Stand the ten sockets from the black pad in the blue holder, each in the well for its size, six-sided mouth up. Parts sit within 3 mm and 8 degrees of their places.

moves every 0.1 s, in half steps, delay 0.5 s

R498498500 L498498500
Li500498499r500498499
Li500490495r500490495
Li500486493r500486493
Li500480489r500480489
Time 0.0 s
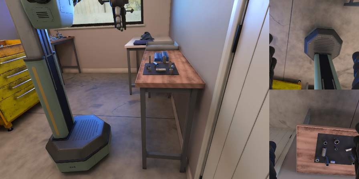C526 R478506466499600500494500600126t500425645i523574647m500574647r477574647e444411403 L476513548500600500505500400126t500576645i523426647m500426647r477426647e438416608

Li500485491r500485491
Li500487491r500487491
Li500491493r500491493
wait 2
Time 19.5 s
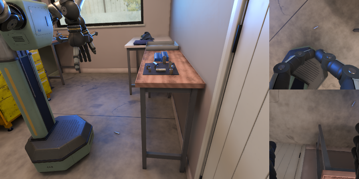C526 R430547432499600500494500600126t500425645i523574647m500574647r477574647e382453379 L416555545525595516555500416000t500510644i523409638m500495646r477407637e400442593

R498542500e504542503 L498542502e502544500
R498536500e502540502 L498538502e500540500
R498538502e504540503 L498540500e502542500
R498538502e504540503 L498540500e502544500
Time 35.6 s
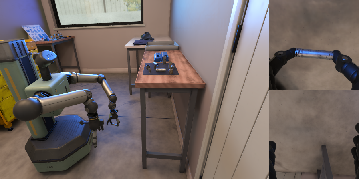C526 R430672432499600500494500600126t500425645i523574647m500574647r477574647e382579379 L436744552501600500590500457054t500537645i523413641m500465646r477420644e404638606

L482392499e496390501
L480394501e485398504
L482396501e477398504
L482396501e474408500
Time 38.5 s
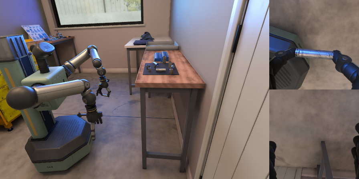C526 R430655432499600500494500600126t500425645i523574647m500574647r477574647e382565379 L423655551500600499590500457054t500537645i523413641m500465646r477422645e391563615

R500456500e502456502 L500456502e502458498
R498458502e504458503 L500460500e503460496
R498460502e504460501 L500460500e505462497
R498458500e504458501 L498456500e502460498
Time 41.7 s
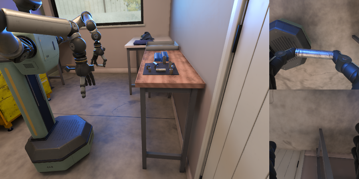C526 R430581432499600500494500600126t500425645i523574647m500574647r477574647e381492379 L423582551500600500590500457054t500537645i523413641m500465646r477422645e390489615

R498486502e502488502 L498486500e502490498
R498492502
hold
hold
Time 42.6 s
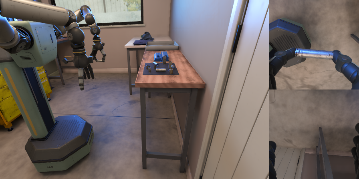C526 R430572432499600500494500600126t500425645i523574647m500574647r477574647e382480379 L423572551500600499590500457054t500537645i523413641m500465646r477422645e391478615

R498452500e502456502 L498452502e502458498
R498444500e502452502 L498444500e500452498
R498442502e502450502 L498442500e498450498
R498450502e503454505 L498450502e500456498
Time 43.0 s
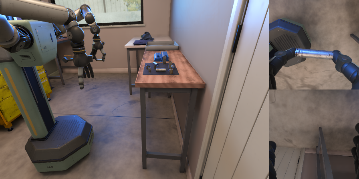C526 R430570432499600500494500600126t500425645i523574647m500574647r477574647e382478379 L423570551500600500590500457054t500537645i523413641m500465646r477422645e391476615

R498456500e504458503 L498458502e502460498
R500456500e504458503 L498458502e503460496
R500456502e504456503 L498456502e503458496
R498454502e504454503 L498452500e503456496
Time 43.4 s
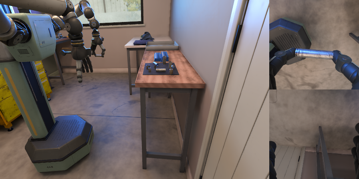C526 R430560432499600500494500600126t500425645i523574647m500574647r477574647e382468379 L423560551500600499590500457054t500537645i523413641m500465646r477422645e391466615

R496454501e504456503 L498454500e503458496
R498456500e504458503 L498458502e503460496
R498458500e504458503 L498458502e502460498
R498456500e504456503 L498456502e502458498
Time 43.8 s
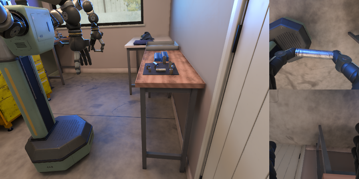C526 R430550432499600500494500600126t500425645i523574647m500574647r477574647e381459379 L423550552500600499590500457054t500537645i523413641m500465646r477422645e390457615

R498456502e504456503 L498456502e503458496
R498456502e504458503 L498458502e503460496
R498456502e504458503 L498456500e503460496
R498454502e504456503 L498454500e503458496
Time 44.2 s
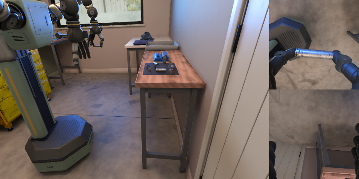C526 R430540432499600500494500600126t500425645i523574647m500574647r477574647e381449379 L423541551500600500590500457054t500537645i523413641m500465646r477422645e390447615

R498454500e504456503 L498454502e503456496
R498454500e504456503 L498454502e503456496
R498456502e504456503 L498456502e503458496
R498460502e506458503 L498462500e505462497
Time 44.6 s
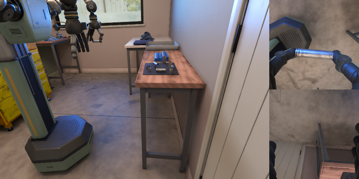C526 R430531432499600500494500600126t500425645i523574647m500574647r477574647e381440379 L423532552500600500590500457054t500537645i523413641m500465646r477422645e390438615

R498470502e508462503 L498470502e507466497
R498482502e506476503 L498482502e507478497
hold
L498496500
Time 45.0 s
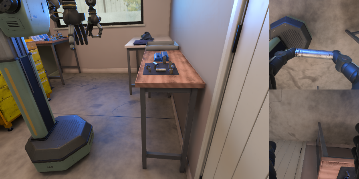C526 R430522432499600500494500600126t500425645i523574647m500574647r477574647e381431379 L423522552500600500590500457054t500537645i523413641m500465646r477422645e390428615

R498496500
hold
hold
hold
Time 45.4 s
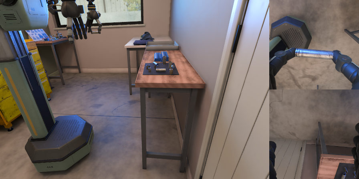C526 R430515432499600500494500600126t500425645i523574647m500574647r477574647e382423379 L423516552500600500590500457054t500537645i523413641m500465646r477422645e391421615

B504498500
L498498502 B511495500
B520492500
B528489500
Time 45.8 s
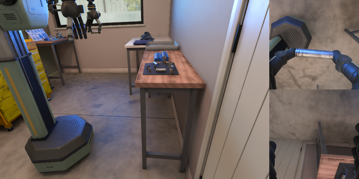C526 R430515432499600500494500600126t500425645i523574647m500574647r477574647e382423379 L423516551500600499590500457054t500537645i523413641m500465646r477422645e391421615

B535486500
B541484500
B547482500
B550480500
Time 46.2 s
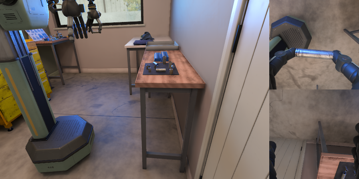C526 R432515431500600500494500600126t500425645i523574647m500574647r477574647e384423378 L425515551501600499590499457054t500537645i523413641m500465646r477422645e393421614

B554478499
B556478499
B557478500
B555478500
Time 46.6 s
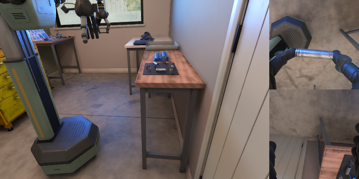C526 R449515425499600500494500600126t500425645i523574647m500574647r477574647e399423374 L442516545500600499590500457054t500537645i523413641m500465646r477422645e408421609

B553479500
B550480500
B546482500
B540484500
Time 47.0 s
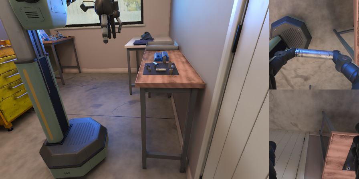C526 R473515417499600500494500600126t500425645i523574647m500574647r477574647e422423366 L466515537500600499590500457054t500537645i523413641m500465646r477422645e431421601

B534487500
B527489500
B520492500
B512495500
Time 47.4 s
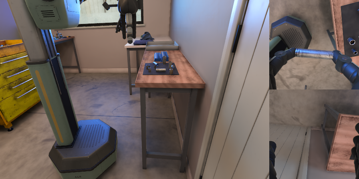C526 R496515409499600500494500600126t500425645i523574647m500574647r477574647e445423358 L490516529500600500590500457054t500537645i523413641m500465646r477422645e455421593

hold
hold
hold
hold
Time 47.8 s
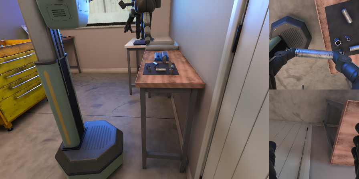C526 R510515404499600500494500600126t500425645i523574647m500574647r477574647e461423352 L504516524500600500590500457054t500537645i523413641m500465646r477422645e470421588

hold
hold
hold
hold
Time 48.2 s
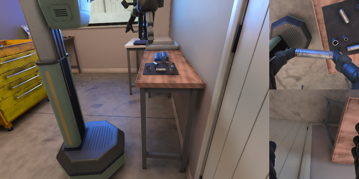C526 R512515404499600500494500600126t500425645i523574647m500574647r477574647e464423351 L505515524500600499590500457054t500537645i523413641m500465646r477422645e473421587

hold
hold
L502506502500490500500
L507516505500478500500
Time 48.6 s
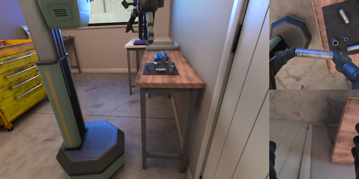C526 R512515404499600500494500600126t500425645i523574647m500574647r477574647e464423352 L506516524500600499590500457054t500537645i523413641m500465646r477422645e473421587

L511528508500464500500
L514538511500452500500
L516548513500444498500
L518552513500440498500
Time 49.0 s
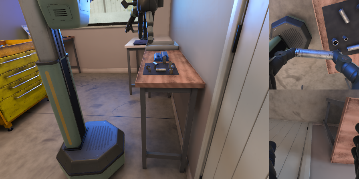C526 R512515404499600500494500600126t500425645i523574647m500574647r477574647e464423351 L505516524500600499590500457054t500537645i523413641m500465646r477422645e473421587

L520554512500438500500e519534495
L520554512500436500500e520534491
L520556514502436498500e519538495
L518556513500438498500e517542495
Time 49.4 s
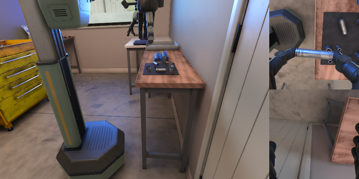C526 R512515404499600500494500600126t500425645i523574647m500574647r477574647e464423352 L509523525500600500599500486054t500537645i523413641m500465646r477422645e476425587

L518560513500438500500e514540498
L520560514500436500500
L520560512500436498500
L520562512500438498500
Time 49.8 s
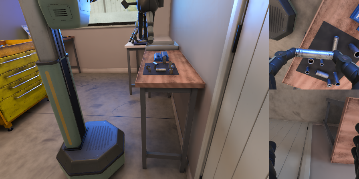C526 R512515404499600500494500600126t500425645i523574647m500574647r477574647e464423351 L514535528500600500595500533054t500537645i523413641m500465646r477422645e479433587

L520566514500438500500
L518568513500440500500
L516566511500448498500
L513562508500458498500
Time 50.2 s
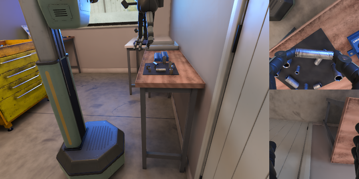C526 R512515404499600500494500600126t500425645i523574647m500574647r477574647e464423351 L518548531500600500569500572054t500537645i523413641m500465646r477422645e483442586

L505550505500474498500e510530488
L502532502500490498500
L500514500
hold
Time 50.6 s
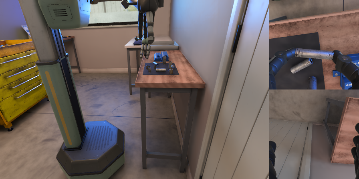C526 R512515404499600500494500600126t500425645i523574647m500574647r477574647e464423351 L523563533499600500530500595054t500537645i523413641m500465646r477422645e485453585

hold
hold
L498498502
L496498501
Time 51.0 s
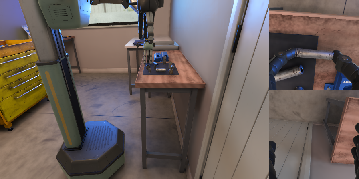C526 R512515404499600500494500600126t500425645i523574647m500574647r477574647e464423351 L525573534500600500513500599054t500537645i523413641m500465646r477422645e487460583

hold
L496498501
hold
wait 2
L500500502
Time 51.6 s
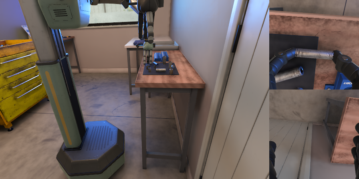C526 R512515404499600500494500600126t500425645i523574647m500574647r477574647e464423351 L525573534500600500514500599054t500537645i523413641m500465646r477422645e487460583

L498504502
L498506500
L498504500
L498504502
L498506502
L498506502
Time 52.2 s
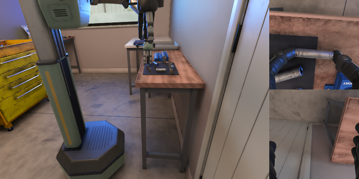C526 R512515404499600500494500600126t500425645i523574647m500574647r477574647e464423351 L525573534500600500514500599054t500537645i523413641m500465646r477422645e487461584

L498498502
hold
hold
hold
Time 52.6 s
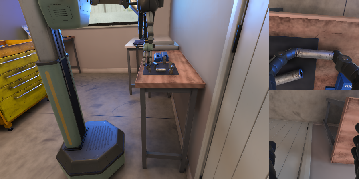C526 R512515404499600500494500600126t500425645i523574647m500574647r477574647e464423351 L524575534500600500514500599054t500537645i523413641m500465646r477422645e487461583

hold
hold
Lt500492499m500512498
L500496500t500499500m500501500
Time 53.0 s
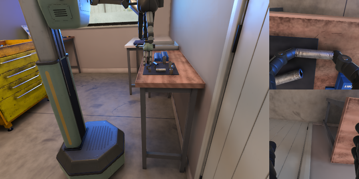C526 R512515404499600500494500600126t500425645i523574647m500574647r477574647e464423352 L524575534500600500514500599054t500537645i523413641m500465646r477422645e487462584

Lt500501500m500499500
hold
Lt500501500
L498498502t500501500m500500499
L498496502t500505500i500499499m500496500r500498499
Lt500508500i500492494m500493500r500487493
L498490500i500488491r500484490
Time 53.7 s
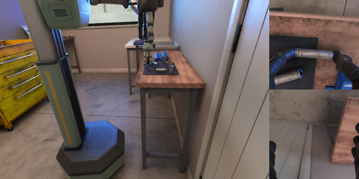C526 R512515404499600500494500600126t500425645i523574647m500574647r477574647e464423351 L525574534500600500514500599057t500538645i523413641m500463647r477422645e487461583

L498486500t500503500m500497500r500483489
L498484500i500491493r500487491
L498484502r500491493
L498484502
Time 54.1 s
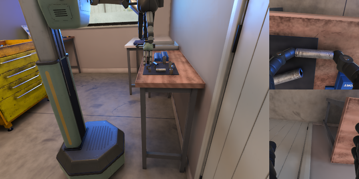C526 R512515404499600500494500600126t500425645i523574647m500574647r477574647e464423351 L525574534500600500514500599060t500540645i523413641m500462646r477421645e487461583

L498484502i500499499r500498498
Lr500496497
hold
Li500498498r500498498
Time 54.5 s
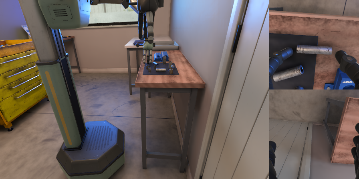C526 R512515404499600500494500600126t500425645i523574647m500574647r477574647e464423351 L525572534500600500514500599071t500546645i523401633m500456646r477402633e486460584

hold
Lt500498500i500498498m500502500
L498494502498508498500t500495500m500505500
L497492504497520491500t500491500m500509500
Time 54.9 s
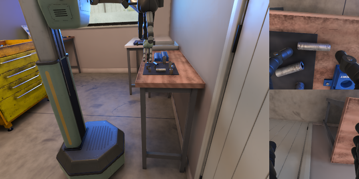C526 R512515404499600500494500600126t500425645i523574647m500574647r477574647e464423351 L525569534500600500514500599071t500545645i523399631m500456646r477400631e486459585

L495490505496532485500t500489500m500511500
L495488507493544481500t500488500m500512500
L496488510490552478500t500488500m500511500
L496490511488556478500t500494499i500498498m500509498r500501501e452492553
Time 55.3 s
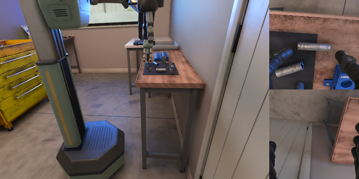C526 R512515404499600500494500600126t500425645i523574647m500574647r477574647e464423351 L524569534500600500514500599070t500545645i523400631m500457646r477398629e486459585

L498490512485558479500t500499500m500501500r500499500e448494552
L499492508481558480500t500499500i500497497m500501500e442514555
L499494508479560482500t500496500i500497497m500505500r500501500e440526553
L500494512478560484500t500487497i500500499m500518495r500503503
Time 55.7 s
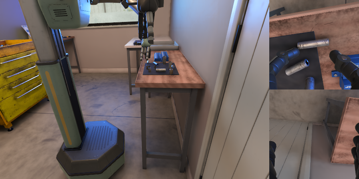C526 R512515404499600500494500600126t500425645i523574647m500574647r477574647e464423351 L524567535511599495540500591046t500534645i523400632m500469647r477398629e482457590

L500496512476560486500t500498500i500497497m500500501r500499499
L500496510476558488500i500497498r500496496
L500502512475558492500i500498498r500497497
L502504511475558494500i500496496
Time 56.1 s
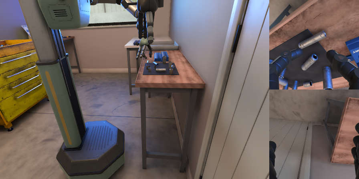C526 R512515404499600500494500600126t500425645i523574647m500574647r477574647e464423351 L524565537520595476575501566038t500530645i523401632m500474646r477398629e470457602

L503508509476550496500m500498500
L501512506480542499500i500497497
L499518504486530500500e535522474
L500518500492518501500e526520476
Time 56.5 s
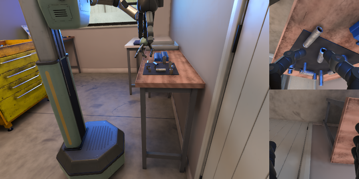C526 R512515404499600500494500600126t500425645i523574647m500574647r477574647e464423351 L525564539513587453596500528030t500525644i523401632m500477646r477398630e462460609

L496512499496508501500e517516487
hold
L498498502
hold
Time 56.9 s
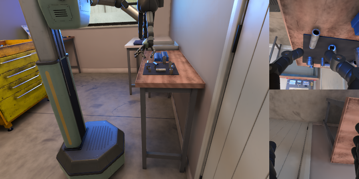C526 R512515404499600500494500600126t500425645i523574647m500574647r477574647e464423352 L525567541495578438600500493034t500526645i523398629m500475647r477397629e467463605

hold
hold
L500500498
hold
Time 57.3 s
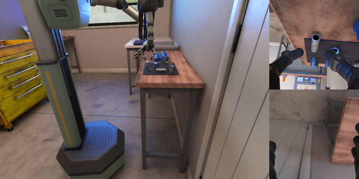C526 R512515404499600500494500600126t500425645i523574647m500574647r477574647e464423351 L525569541491576436599500487034t500526645i523398629m500475647r477397629e470466602

hold
hold
L496510499500502500500t500497500m500504500
L496522501t500496500m500505500
L496528501t500500501m500501499
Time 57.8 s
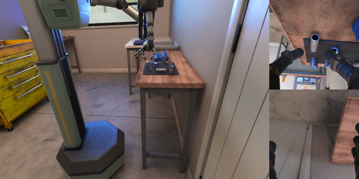C526 R512515404499600500494500600126t500425645i523574647m500574647r477574647e464423351 L525569541491576436599500487034t500526645i523398629m500475647r477397629e470466602

L496526501502500498500t500494499i500501502m500510497r500502502
L498518502t500499500i500499500m500502500r500500501
L498508500t500497499i500500501m500503499
Lt500491498i500504503m500511497r500503503
Lt500500501i500501500m500498501r500500499
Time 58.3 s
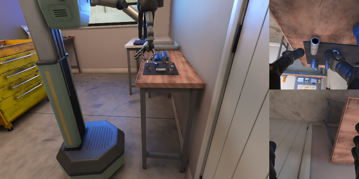C526 R512515404499600500494500600126t500425645i523574647m500574647r477574647e464423351 L525572541491576436599500486030t500525645i523398629m500477647r477397629e471467601

Li500499499r500499499
hold
Lt500504502
hold
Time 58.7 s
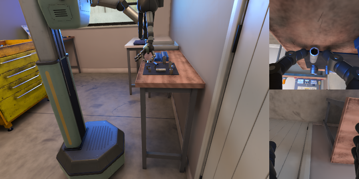C526 R512515404499600500494500600126t500425645i523574647m500574647r477574647e464423351 L525575541492577437599499486022t500522644i523397629m500482646r477398629e471469601

hold
Lt500498501m500504500
Lt500496500m500505500
L496502499t500495500m500505500
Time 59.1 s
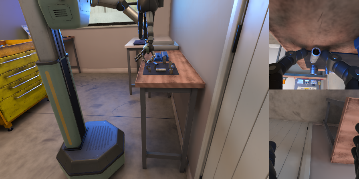C526 R512515404499600500494500600126t500425645i523574647m500574647r477574647e464423352 L525575541492577437599499486020t500519644i523398629m500481646r477398629e471469601

Lt500495500m500505500
Lt500495500m500505500
Lt500495500m500505500
Lt500497499m500504499
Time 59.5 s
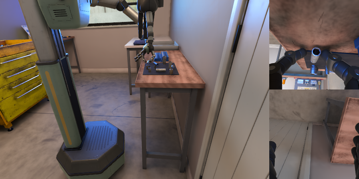C526 R512515404499600500494500600126t500425645i523574647m500574647r477574647e464423352 L525575541492577437599499486021t500520645i523398629m500481647r477398629e471469601

Lt500494497i500504503m500509496r500503503
Lt500490495i500506505m500515492r500506505
Lt500489495i500506505m500515493r500506505
Lt500489496i500506505r500506505
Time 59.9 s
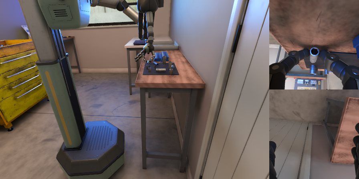C526 R512515404499600500494500600126t500425645i523574647m500574647r477574647e464423352 L526575541492577437599499486012t500516645i523398629m500486647r477398629e471469601

Li500506505r500506505
L494500501500500502500i500507505r500506505
Li500507504r500506504
Li500507504
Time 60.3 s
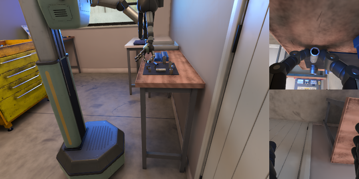C526 R512515404499600500494500600126t500425645i523574647m500574647r477574647e464423351 L525575541492577437599499486010t500516645i523401632m500488646r477400631e471469601

Li500507504
L498490502t500482492i500507504m500524488r500497498
L500474502504502501500t500477488m500532481
L514458515515506496500t500480490i500504502m500528484r500496498
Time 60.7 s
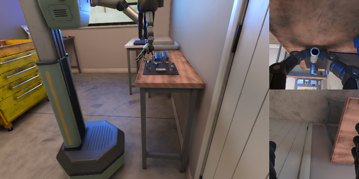C526 R512515404499600500494500600126t500425645i523574647m500574647r477574647e464423351 L525575541492577436599499486009t500515645i523408637m500488646r477407637e471469601

L530446536532512493500t500486494i500504502m500520491r500498499
L546444551546518492500t500489496m500517493e541442464
L555450560557522487500e545452453
L556456564562524484500t500486494m500521490e545454449
